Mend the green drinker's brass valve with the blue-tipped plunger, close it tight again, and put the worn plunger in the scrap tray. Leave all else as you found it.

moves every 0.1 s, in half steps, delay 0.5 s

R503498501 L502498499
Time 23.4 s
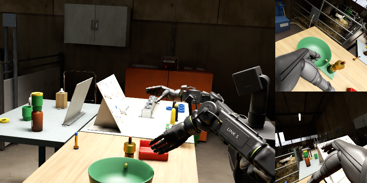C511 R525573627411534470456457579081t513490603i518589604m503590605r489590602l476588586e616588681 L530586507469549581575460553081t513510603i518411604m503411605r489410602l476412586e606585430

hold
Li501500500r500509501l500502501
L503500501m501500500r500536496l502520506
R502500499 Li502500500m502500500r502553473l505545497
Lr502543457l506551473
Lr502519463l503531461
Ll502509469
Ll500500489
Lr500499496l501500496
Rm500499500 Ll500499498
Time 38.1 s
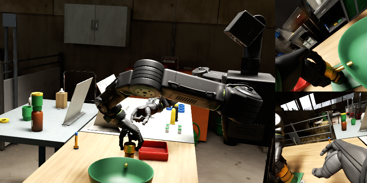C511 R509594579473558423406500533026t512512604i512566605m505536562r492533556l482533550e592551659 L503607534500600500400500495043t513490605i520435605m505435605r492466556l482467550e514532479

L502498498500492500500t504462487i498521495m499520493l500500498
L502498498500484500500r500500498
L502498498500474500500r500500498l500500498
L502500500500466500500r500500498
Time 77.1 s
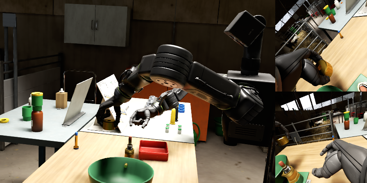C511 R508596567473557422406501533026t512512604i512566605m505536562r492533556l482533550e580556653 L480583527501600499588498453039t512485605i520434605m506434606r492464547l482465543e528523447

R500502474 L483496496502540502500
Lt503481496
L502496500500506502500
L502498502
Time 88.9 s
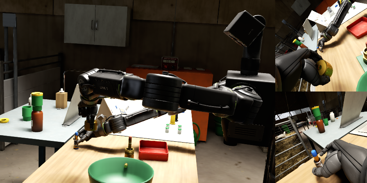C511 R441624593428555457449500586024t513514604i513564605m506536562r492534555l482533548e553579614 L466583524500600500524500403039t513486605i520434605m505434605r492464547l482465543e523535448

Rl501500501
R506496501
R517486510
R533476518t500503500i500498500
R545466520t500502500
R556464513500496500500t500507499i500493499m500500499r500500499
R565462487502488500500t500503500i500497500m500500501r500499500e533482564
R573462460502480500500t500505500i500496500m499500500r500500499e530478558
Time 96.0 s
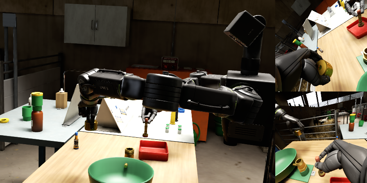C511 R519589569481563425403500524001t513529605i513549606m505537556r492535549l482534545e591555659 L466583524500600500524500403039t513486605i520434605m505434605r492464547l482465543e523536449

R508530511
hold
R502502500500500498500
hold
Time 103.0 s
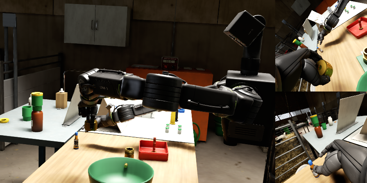C511 R449612597428554458450500586016t513519605i513560606m505537563r492534556l482533550e559577627 L466583524500600500524500403039t513486605i520434605m505434605r492464547l482465543e523535448

R489510493
hold
hold
Rt500504500i500496500
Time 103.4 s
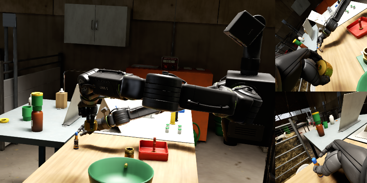C511 R444616594428554457449500586016t513519605i513560606m505537563r492534556l482533550e556578622 L466583524500600500524500403039t512486605i520434605m505434605r492464547l482465543e523535448

Rt500506500i500493500
Ri500493500
Rt500505500i501493500
Rt500505500i501493500
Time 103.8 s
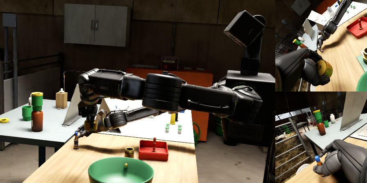C511 R441618593428554458449500586016t513519605i513560606m505537563r492534556l482533550e554579617 L466583524500600500524500403039t512486605i520434605m505434605r492464547l482465543e523535448

Rt500505500i501493500 Lt502481496
Rt500505500i501493499
Rt500504499i501494498m500500499r500500499
Rt500507497i501492497m500500497r500500498l500500498
Ri501493497r500500497
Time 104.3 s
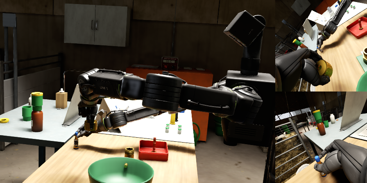C511 R441618593428554458449500586007t513525605i513552606m505537563r492534556l482533550e554579617 L466583524500600500524500403039t512486605i520434605m505434605r492464547l482465543e523535448

Rm500500497l500500498
Rt501506498i501494498m500500497r500500498l500500498
Rr500500498
hold
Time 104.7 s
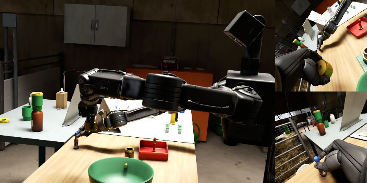C511 R441618593428554458449500586002t513527605i514548606m505537562r492534555l482533550e554579617 L466583524500600500524500403039t513486605i520434605m505434605r492464547l482465543e523535448

Rm500500498r500501498l500501499
hold
hold
R504496501
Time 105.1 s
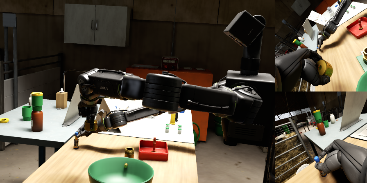C511 R441618593428554458449500586002t512528604i514548606m505537558r492534553l482533547e554579617 L466583524500600500524500403039t513486605i520434605m505434605r492464547l482465543e523535448

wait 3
R504478501
R506456501
R511440494500498500500e499470524
R522436485500494500500e504470532
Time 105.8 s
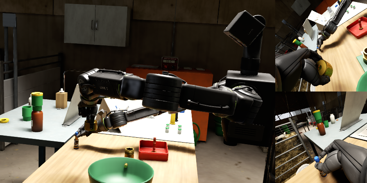C511 R441618593428554458449500586002t513528604i514548606m505537556r492535550l482534546e554579617 L466583524500600500524500403039t513486605i520434605m505434605r492464547l482465543e523535448

R544442464500486500500e512476541
R563448447500480500500e521482548
R578454433500476500500e525486547
R585456426500472500500e524488543
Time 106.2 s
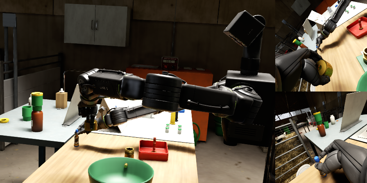C511 R442612592428555458449500586002t513528604i514548606m505537556r492535550l482534546e554576619 L466583524500600500524500403039t513486605i520434605m505434605r492464547l482465543e523535448

R586460422500470500500e521488535
R588464421498470500500e518490530 Lt503481496
R588466419498470500500e515490524
R588468419500470500500t502506499r499501499l500500499e513490520
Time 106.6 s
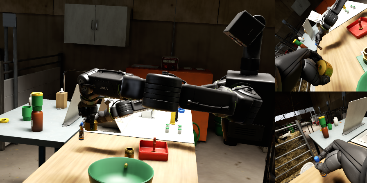C511 R451602584432555451441500581002t513528604i514548606m505537556r492535550l482534546e558572628 L466583524500600500524500403039t513486605i520434605m505434605r492464547l482465543e523535448

R588468419500470500500e508490513
R588468419500470500500e503486510
R588468419498470500500e501488506
R588468419498468500500e496488499 Lt500480496
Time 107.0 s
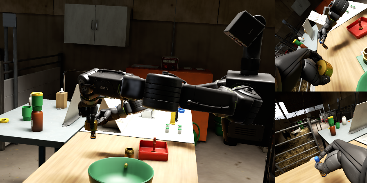C511 R467596569442554440428500569002t513528604i514548606m505537556r492535550l482534546e561570634 L466583524500600500524500403039t514486605i520434605m505434605r492464547l482465543e523536448

R588468419500468500500e494488497
R586470422500470500500e489488491
R575480431500474500500
R561496443500480498500
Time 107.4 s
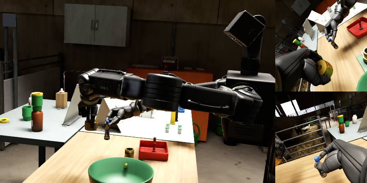C511 R482590554453555430417499555002t513528605i514548606m505537556r491535549l482534545e562568636 L466583524500600500524500403039t514486605i520434605m505434605r492464547l482465543e523535449

R540514464500486500500
R522526481498492500500
R511522494
hold
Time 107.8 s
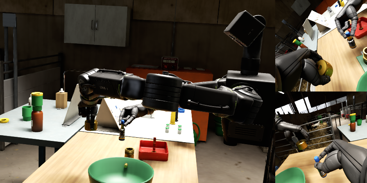C511 R498585540466555423408499540002t514528605i514548606m505537556r491535549l482534545e561567635 L466583524500600500524500403039t514486605i520434605m505434605r492464547l482465543e523536449

hold
hold
R502502502
R500508502
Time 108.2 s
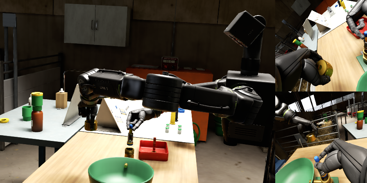C511 R503589535471554421406500534002t514528605i514548606m505537556r491535549l482534545e561570633 L466583524500600500524500403039t514486605i520434605m505434605r492464547l482465543e523536449

R500510502
R502508502
R504508501
R502506502
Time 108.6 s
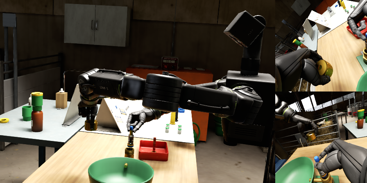C511 R503589535471554421406500534002t514528605i514548606m505537556r491535549l482534545e561570633 L466583524500600500524500403039t514486605i520434605m505434605r492464547l482465543e523536449

R502504502
hold
hold
hold
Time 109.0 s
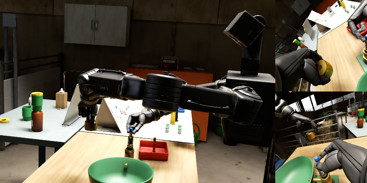C511 R503591535471554421406500534002t514528605i514548606m505537556r491535549l482534545e561572633 L466583524500600500524500403039t514486605i520434605m505434605r492464547l482465543e523536449

R504506501e500496500
R504516501
R504522501
R504522501 Lt500481496
R504520501
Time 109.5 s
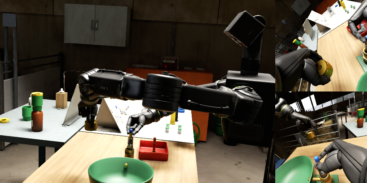C511 R503592535471554421406500534002t514528605i514548606m505537556r491535549l482534545e561572633 L466583524500600500524500403039t514486605i520434605m505434605r492464547l482465543e523536449

R504518501t500505499i500495499
R504512501t500502500i500498500
R504506501t500499500i500501500
Rt501499500
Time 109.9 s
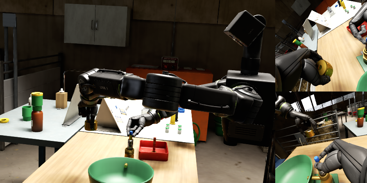C511 R503595535471554421406500534002t514528605i514548606m505537556r491535549l482534545e562574633 L466583524500600500524500403039t514486605i520434605m505434605r492464547l482465543e523535449

Rt501498499i500502499
Rt501497500i500503500
Rt500494500i500507500m500500501r500500501l500500501
Rt499490500i499512500m500500502r500498503l500500502
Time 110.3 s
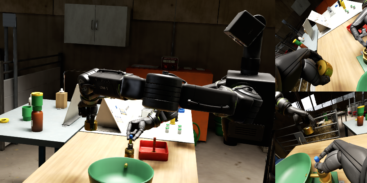C511 R503598536471554421406500534003t513527605i513549606m505537556r491535549l482534545e563576633 L466583524500600500524500403039t513486605i520434605m505434605r492464547l482465543e523535449

Rt499493500r500499504l500500503
Rm500500502r500499504
Ri500501500m500500505r500500502
Rr500500502l500500501
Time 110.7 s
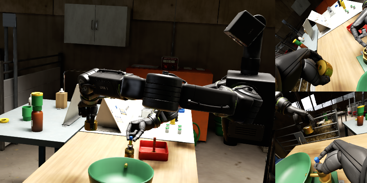C511 R503598536471554421406500534007t514524605i514551606m505537556r491535549l482534545e563576633 L466583524500600500524500403039t513486605i520434605m505434605r492464547l482465543e523535449

hold
Rt500501500
Rl501500501
hold
